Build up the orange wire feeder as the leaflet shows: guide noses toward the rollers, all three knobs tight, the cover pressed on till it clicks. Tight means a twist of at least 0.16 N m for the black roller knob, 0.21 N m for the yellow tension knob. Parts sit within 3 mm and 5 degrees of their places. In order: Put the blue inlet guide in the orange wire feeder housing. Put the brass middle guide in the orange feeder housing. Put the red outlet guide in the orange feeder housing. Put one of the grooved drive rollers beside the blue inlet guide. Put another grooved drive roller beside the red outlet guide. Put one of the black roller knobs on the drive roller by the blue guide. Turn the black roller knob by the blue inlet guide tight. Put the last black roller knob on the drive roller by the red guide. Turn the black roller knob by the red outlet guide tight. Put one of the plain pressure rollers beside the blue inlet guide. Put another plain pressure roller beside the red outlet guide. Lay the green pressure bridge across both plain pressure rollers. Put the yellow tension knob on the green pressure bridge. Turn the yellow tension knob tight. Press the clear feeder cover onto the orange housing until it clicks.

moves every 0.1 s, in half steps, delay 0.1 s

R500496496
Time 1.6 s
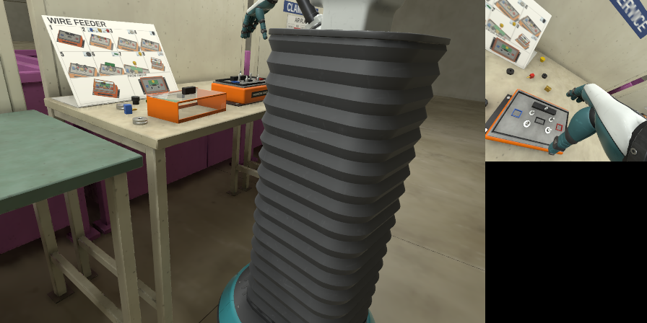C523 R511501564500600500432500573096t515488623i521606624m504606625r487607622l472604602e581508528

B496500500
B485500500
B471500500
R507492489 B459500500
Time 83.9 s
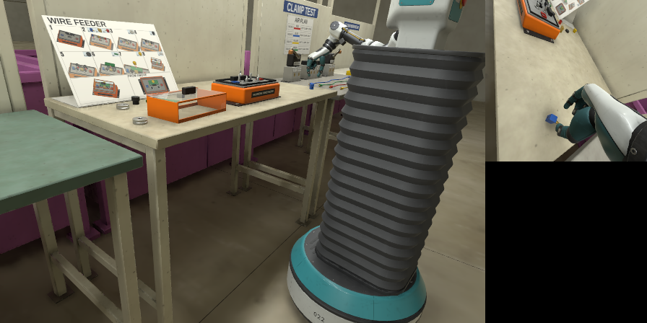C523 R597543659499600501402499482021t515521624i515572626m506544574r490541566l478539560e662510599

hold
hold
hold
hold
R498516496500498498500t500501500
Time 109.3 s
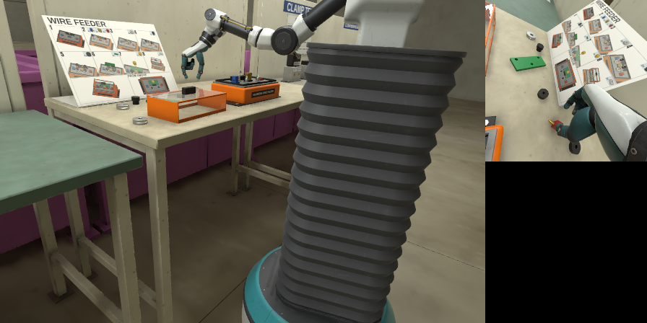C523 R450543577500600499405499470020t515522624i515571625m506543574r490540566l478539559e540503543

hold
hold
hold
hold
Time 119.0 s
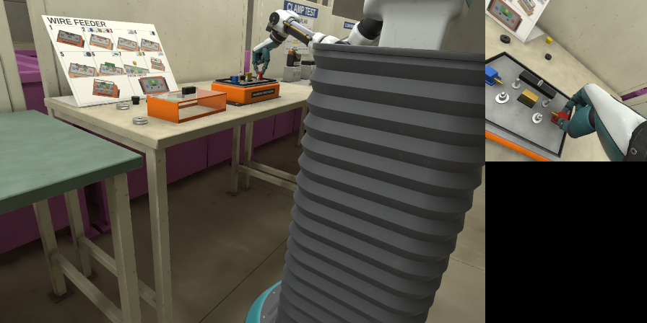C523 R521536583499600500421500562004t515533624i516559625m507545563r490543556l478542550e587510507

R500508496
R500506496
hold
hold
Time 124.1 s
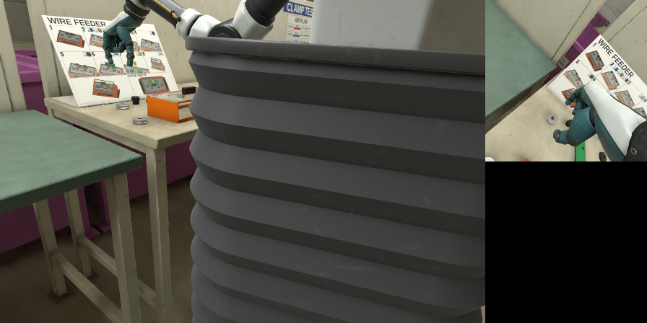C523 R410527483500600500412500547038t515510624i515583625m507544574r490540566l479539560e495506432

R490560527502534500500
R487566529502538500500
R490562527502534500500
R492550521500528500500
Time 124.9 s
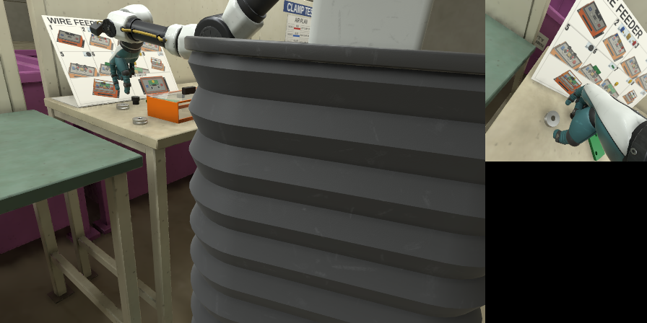C523 R407546492500600500432500574038t515510624i515583625m507544574r490540566l479539560e489504428

hold
R500516496
R499536494
R499546494
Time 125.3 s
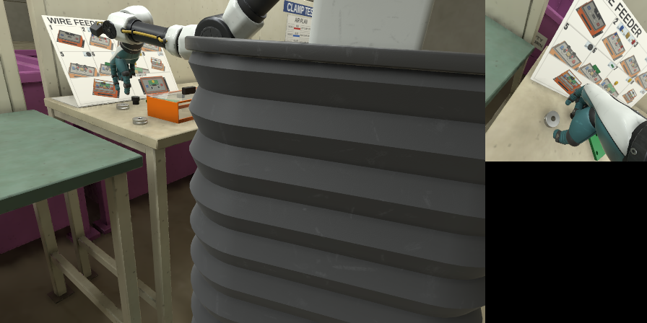C523 R407549492500600500433500574038t515510624i515583625m507544574r490540566l479539560e489504427

R498540496
R500532496
R502522496
R502510498
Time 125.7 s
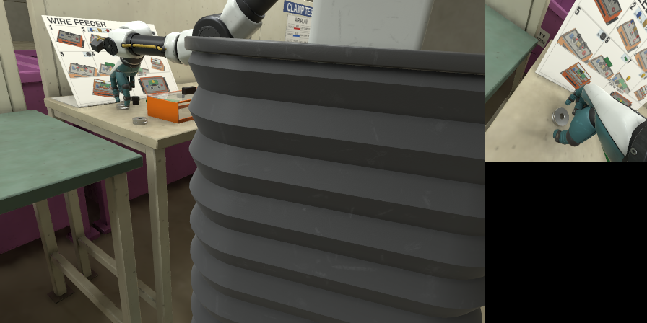C523 R406558491500600500433500574038t515510624i515583625m507544574r490540566l479539560e488504426

hold
hold
R502496496
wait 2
Rt500505500i501495500
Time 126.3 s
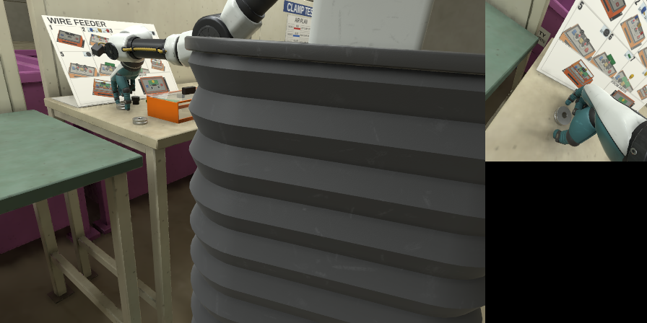C523 R406558491500600500433500574038t515510624i515583625m507544574r490540566l479539560e488504426

hold
Ri500495500
Rt500504500i500495500
Ri500495500
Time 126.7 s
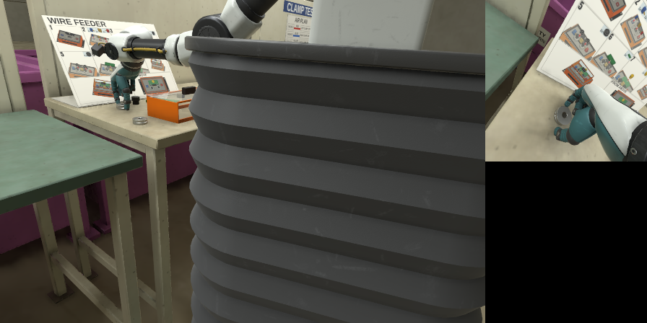C523 R406558491500600500433500574029t515516624i515576625m507544574r490540566l479539560e488504426

Rt500504500i500495500
Rt500504500i500495500
Rt500504500i499500500
Rt500504500i500501500
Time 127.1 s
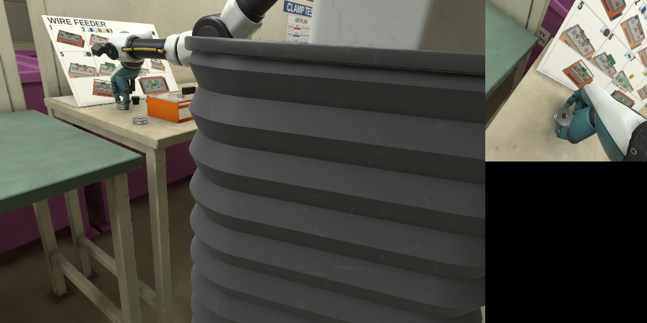C523 R406558491500600500433500574023t515520624i515573626m507544574r490540566l479539560e488504426

Rt499500500i500499500
Rt500507499i501490499m500500499r500500499l500500499
Rt501514497i502483496m500500497r500500497l500500497
Rt502520495i503479494l501500497
Ri502481494m500500497r500500497
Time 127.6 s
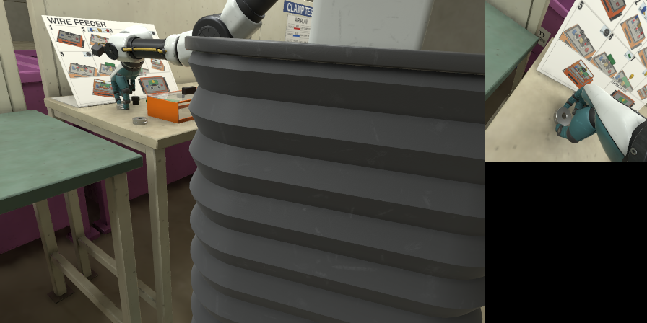C523 R406558491500600500433500574020t515522624i516570625m507544572r490540563l479539557e488504426

Rt502521495i502480495m500500497r500500497l501501498
Rm500500497l500500498
R502482498m500500497r500500497l500500498
R502460498i503480494m500500497l500500498
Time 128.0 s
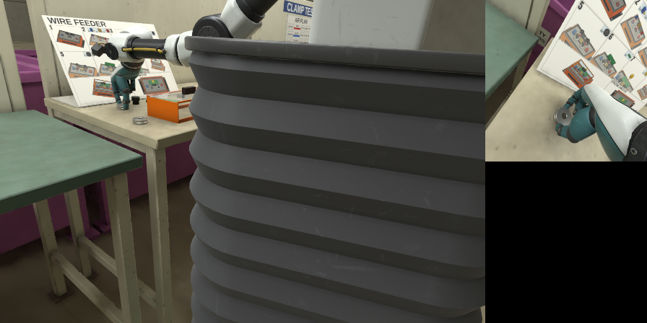C523 R406558491500600500433500574020t515522624i515570626m507544568r490540560l479540555e488504426

R517438510500506500500m500500497r500501497l500501498
R542426526500518500500
R569432542500528500500m500500497l500501498
R586454550500532500500r499501499
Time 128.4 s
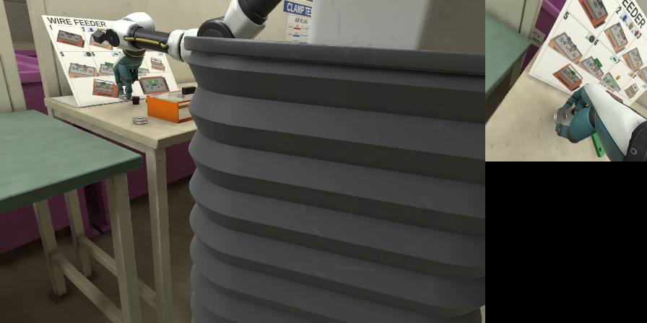C523 R414545496500600500441500581020t515522624i516569626m507544565r490541557l479541553e494506430

R595468556500536498500
R595474558500538498500
R593474558500538500500m500501499r500501499l500501499
R595476558500538500500
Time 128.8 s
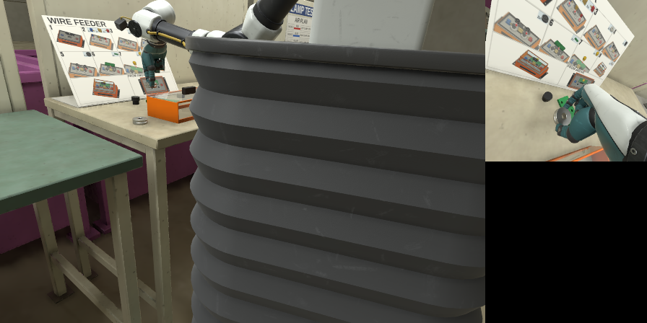C523 R431541507500600500461500592020t515522624i516569626m507544563r490542557l478541552e506508438

R595476558500538500500
R595476558500538498500
R595476556500538498500
R597474559500538500500
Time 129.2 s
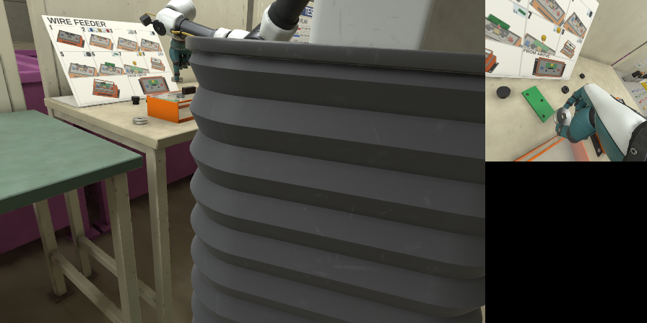C523 R451537520500600500488500599021t515522624i516569626m507545562r490542556l478542551e518506447

R595474558500538500500
R595474558500538498500
R595476556500538498500
R595476556500538500500
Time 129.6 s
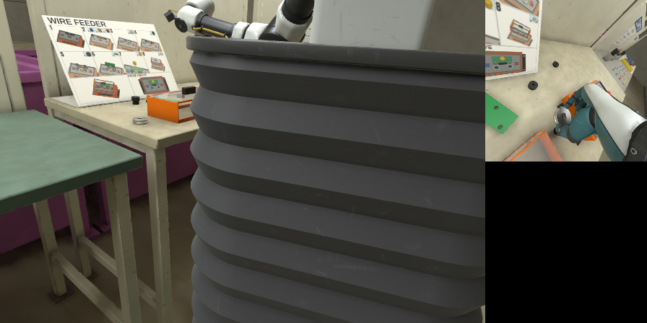C523 R470532532500600500515500599021t515522624i516569626m507545562r490542556l478542551e528499456

R595474556500538500500
R595474556500536500500
R593474556500536498500
R590476554500536498500
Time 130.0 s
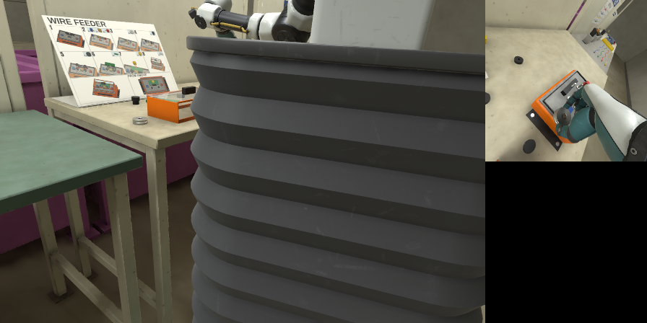C523 R493528546500600500544500590021t515522624i516569626m507545562r490542556l478542551e535491462

R576478545500532500500
R559482533502524500500
R538486519502516498500
R520492506
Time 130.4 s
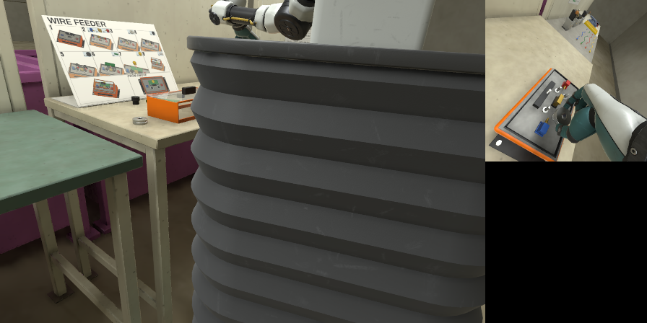C523 R506525555500600500560500580021t515522624i516569626m507545562r490542556l478542551e534486465

hold
hold
hold
hold
R504512498
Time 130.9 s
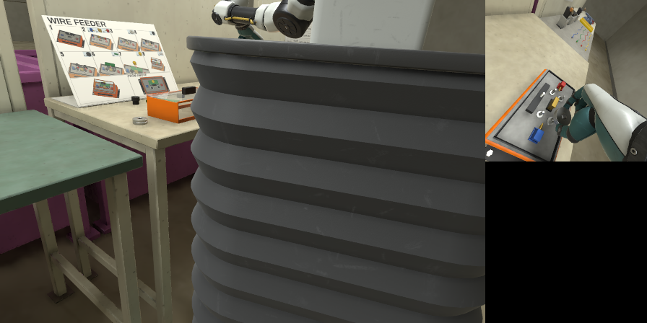C523 R506525555501600500560500580021t515522624i516569626m507545562r490542556l478542551e534486465

R506526499
R506534497
R504532496
R502526496
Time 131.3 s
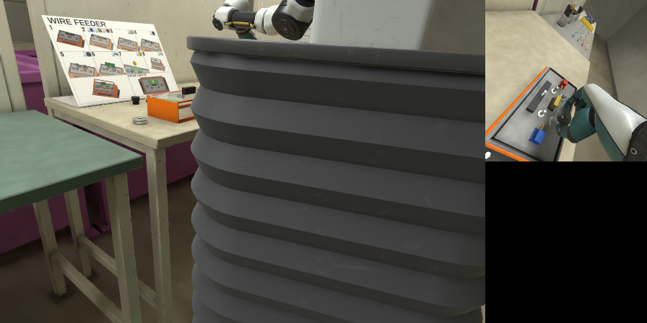C523 R507531555501600500560500580021t515522624i516569626m507545562r490542556l478542551e533488464

R500518496
R501506494
hold
R502494496
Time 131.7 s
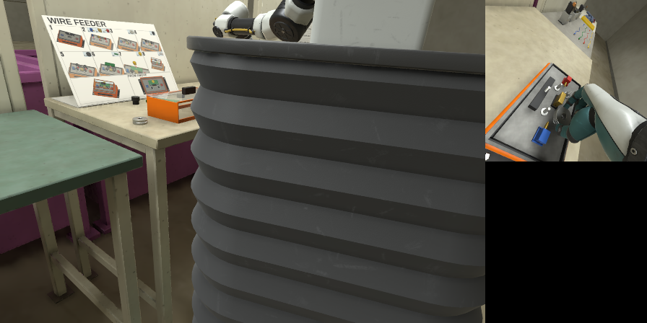C523 R507535555501600500560500580021t515522624i516569626m507545562r490542556l478542551e532489463

R502494496500500502500
hold
hold
hold
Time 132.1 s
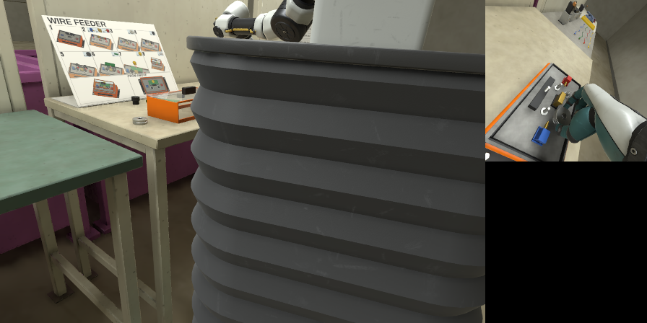C523 R507535555500600500560500580021t515522624i516569626m507545562r490542556l478542551e533489463

hold
hold
hold
R501494494
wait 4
R502496496t503521494i502481494r500501500
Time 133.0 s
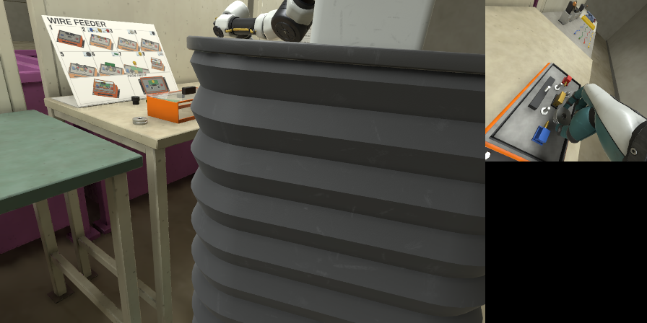C523 R507535555500600500560500580021t515522624i516569626m507545562r490542556l478542551e533489463

R502500496
R502504496
R500506496
R500506496
